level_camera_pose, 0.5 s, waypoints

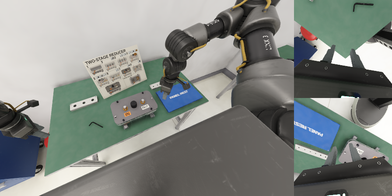R 111 461 343, 0 100 0, -44 0 -90, 38. L -497 475 133, 1 100 0, 81 0 -58, 48. Base. Camera 667, 0 82 57, 100 0 0
R528615336500600500456500410038 L376619283501600500581500442048 B500500500

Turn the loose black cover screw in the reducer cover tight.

R532613338500600500457500410038 L376619283500600500581500442048
